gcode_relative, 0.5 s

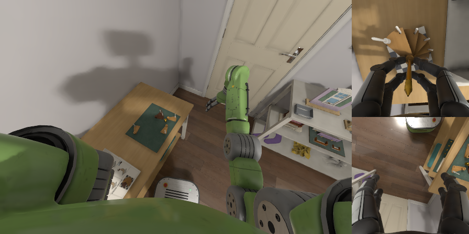R 568 -177 277, 0 0 -100, 0 100 0, 126, tips 18 -74 147, 18 74 147, -18 74 147, -18 -74 147. L 42 664 118, 14 -6 -99, -44 -90 0, 12, tips 18 12 146, 18 -16 146, -18 -5 145, -18 5 145. Base. Camera 100 14 870, 53 9 -85, 17 -99 0

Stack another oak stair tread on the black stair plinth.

T2 G91 G1 X0.0 Y0.0 Z0.0 A0.0 B0.0 C0.0 S19.9
T2 M100 (thumb) -0.7 19.8 6.3
T2 M100 (index) 0.0 -26.1 8.4
T2 M100 (middle) 0.0 -25.7 10.8
T2 M100 (ring) 0.0 25.6 10.6
